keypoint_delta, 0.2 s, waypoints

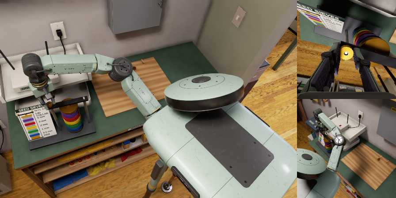R -376 887 598, 0 100 0, 78 0 63, 27. Base. Camera 1975, 8 80 59, 99 -11 0

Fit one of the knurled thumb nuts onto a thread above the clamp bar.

R498501500498500523502500478 B500500500
